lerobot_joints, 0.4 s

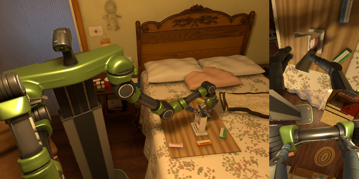R joints 0 79 129 0 112 0, 259 -219 1410, 0 0 -100, 100 0 0, 126, tips 0 -75 146, 12 74 147, -12 74 147. L joints 82 38 71 8 -84 163, 175 829 920, -10 -21 -97, 43 87 -23, 45, tips 0 -6 137, 12 -68 147, -12 -68 147. Torso joints 605. Base. Camera 871 -117 1881, -74 39 -55, 50 86 -7
{"right_j1.pos": 0.3, "right_j2.pos": 79.1, "right_j3.pos": 129.2, "right_j4.pos": 0.2, "right_j5.pos": 111.7, "right_j6.pos": -0.1, "right_grip.pos": 100, "right_thumb_x.pos": 0.0, "right_thumb_y.pos": -74.9, "right_thumb_z.pos": 145.6, "right_index_x.pos": 11.5, "right_index_y.pos": 73.6, "right_index_z.pos": 146.7, "right_middle_x.pos": -11.5, "right_middle_y.pos": 73.6, "right_middle_z.pos": 146.7, "left_j1.pos": 81.8, "left_j2.pos": 38.4, "left_j3.pos": 71.0, "left_j4.pos": 8.2, "left_j5.pos": -84.2, "left_j6.pos": 162.7, "left_grip.pos": 36, "left_thumb_x.pos": 0.0, "left_thumb_y.pos": -5.7, "left_thumb_z.pos": 136.9, "left_index_x.pos": 11.5, "left_index_y.pos": -68.2, "left_index_z.pos": 146.9, "left_middle_x.pos": -11.5, "left_middle_y.pos": -68.3, "left_middle_z.pos": 146.8, "t1.pos": 605.0, "forward.pos": 0.0, "left.pos": 0.0, "turn_left.pos": 0.0}

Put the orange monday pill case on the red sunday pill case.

{"right_j1.pos": 0.3, "right_j2.pos": 79.1, "right_j3.pos": 129.1, "right_j4.pos": 0.2, "right_j5.pos": 111.8, "right_j6.pos": -0.2, "right_grip.pos": 100, "right_thumb_x.pos": 0.0, "right_thumb_y.pos": -74.8, "right_thumb_z.pos": 145.6, "right_index_x.pos": 11.5, "right_index_y.pos": 73.6, "right_index_z.pos": 146.8, "right_middle_x.pos": -11.5, "right_middle_y.pos": 73.6, "right_middle_z.pos": 146.8, "left_j1.pos": 71.5, "left_j2.pos": 40.4, "left_j3.pos": 77.3, "left_j4.pos": 11.2, "left_j5.pos": -98.3, "left_j6.pos": 151.7, "left_grip.pos": 36, "left_thumb_x.pos": 0.0, "left_thumb_y.pos": -6.6, "left_thumb_z.pos": 136.6, "left_index_x.pos": 11.5, "left_index_y.pos": -68.6, "left_index_z.pos": 147.0, "left_middle_x.pos": -11.5, "left_middle_y.pos": -68.7, "left_middle_z.pos": 147.0, "t1.pos": 604.9, "forward.pos": 0.0, "left.pos": 0.0, "turn_left.pos": 0.0}
